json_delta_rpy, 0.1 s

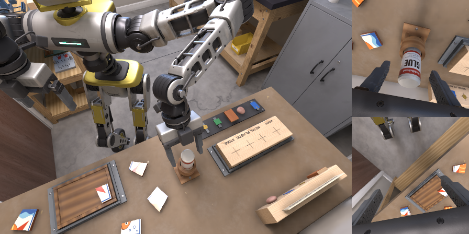R 340 32 243, 0 0 -100, 0 100 0, 110. L 404 400 129, 36 23 -90, -53 85 0, 75. Base. Camera 591 395 613, -54 -7 -84, -10 99 -1

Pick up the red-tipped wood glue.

{"left": {"position": {"x": 2.6, "y": 1.5, "z": -6.8}}}
